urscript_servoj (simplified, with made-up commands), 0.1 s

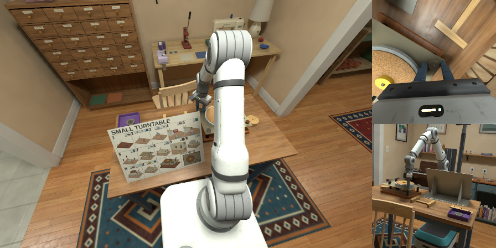R joints 7 38 100 0 41 -137, 607 -72 904, 0 0 -100, 77 64 0, 35. Torso joints 518. Base. Head -11 51. Camera -2 136 1546, 61 -11 -78, -18 -98 0
servoj([0.1299, 0.6705, 1.7527, -0.0004, 0.7135, -2.3891])
rq_move(174)
set_torso([0.518])
set_base([0.000, 0.000, 0.0000])
set_head([-0.1837, 0.8981])

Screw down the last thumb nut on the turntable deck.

servoj([0.1299, 0.6691, 1.7554, -0.0008, 0.7121, -2.4445])
rq_move(216)
